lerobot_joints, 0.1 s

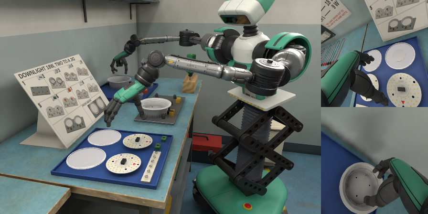R joints 132 83 -120 82 -110 59 -139, 562 -598 883, 1 0 -100, 81 -59 1, 59, tips 15 7 125, 21 87 126, 4 73 114, -10 40 66, -22 39 59. L joints 99 33 -76 67 65 -66 28, 727 173 901, -1 0 -100, -99 13 0, 96, tips 15 12 123, 21 -106 124, 4 -106 125, -13 -107 122, -28 -104 102. Torso joints 158. Base. Camera 906 897 1229, -36 -86 -36, -92 38 0
{"right_j1.pos": 131.8, "right_j2.pos": 82.6, "right_j3.pos": -119.6, "right_j4.pos": 81.6, "right_j5.pos": -110.0, "right_j6.pos": 58.6, "right_j7.pos": -138.7, "right_grip.pos": 61, "right_thumb_x.pos": 15.0, "right_thumb_y.pos": 6.5, "right_thumb_z.pos": 124.5, "right_index_x.pos": 21.0, "right_index_y.pos": 86.8, "right_index_z.pos": 125.6, "right_middle_x.pos": 4.4, "right_middle_y.pos": 73.3, "right_middle_z.pos": 114.0, "right_ring_x.pos": -9.9, "right_ring_y.pos": 40.1, "right_ring_z.pos": 66.2, "right_little_x.pos": -21.6, "right_little_y.pos": 39.2, "right_little_z.pos": 59.4, "left_j1.pos": 98.8, "left_j2.pos": 32.8, "left_j3.pos": -75.7, "left_j4.pos": 67.2, "left_j5.pos": 65.2, "left_j6.pos": -65.9, "left_j7.pos": 27.8, "left_grip.pos": 100, "left_thumb_x.pos": 15.0, "left_thumb_y.pos": 12.0, "left_thumb_z.pos": 123.1, "left_index_x.pos": 21.1, "left_index_y.pos": -105.7, "left_index_z.pos": 124.2, "left_middle_x.pos": 4.0, "left_middle_y.pos": -106.2, "left_middle_z.pos": 125.3, "left_ring_x.pos": -12.5, "left_ring_y.pos": -106.9, "left_ring_z.pos": 121.5, "left_little_x.pos": -28.1, "left_little_y.pos": -104.4, "left_little_z.pos": 102.2, "t1.pos": 157.5, "forward.pos": 0.0, "left.pos": 0.0, "turn_left.pos": 0.0}

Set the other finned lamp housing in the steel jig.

{"right_j1.pos": 128.2, "right_j2.pos": 81.6, "right_j3.pos": -120.7, "right_j4.pos": 80.5, "right_j5.pos": -110.3, "right_j6.pos": 54.2, "right_j7.pos": -136.7, "right_grip.pos": 63, "right_thumb_x.pos": 15.1, "right_thumb_y.pos": 6.5, "right_thumb_z.pos": 124.5, "right_index_x.pos": 21.1, "right_index_y.pos": 86.9, "right_index_z.pos": 125.6, "right_middle_x.pos": 4.4, "right_middle_y.pos": 77.4, "right_middle_z.pos": 118.5, "right_ring_x.pos": -9.9, "right_ring_y.pos": 40.2, "right_ring_z.pos": 66.9, "right_little_x.pos": -21.5, "right_little_y.pos": 39.3, "right_little_z.pos": 59.4, "left_j1.pos": 98.8, "left_j2.pos": 32.8, "left_j3.pos": -75.7, "left_j4.pos": 67.2, "left_j5.pos": 65.2, "left_j6.pos": -65.9, "left_j7.pos": 27.8, "left_grip.pos": 100, "left_thumb_x.pos": 15.0, "left_thumb_y.pos": 12.0, "left_thumb_z.pos": 123.1, "left_index_x.pos": 21.1, "left_index_y.pos": -105.7, "left_index_z.pos": 124.2, "left_middle_x.pos": 4.0, "left_middle_y.pos": -106.2, "left_middle_z.pos": 125.3, "left_ring_x.pos": -12.5, "left_ring_y.pos": -106.9, "left_ring_z.pos": 121.5, "left_little_x.pos": -28.1, "left_little_y.pos": -104.4, "left_little_z.pos": 102.2, "t1.pos": 157.5, "forward.pos": 0.1, "left.pos": -0.2, "turn_left.pos": 0.0}
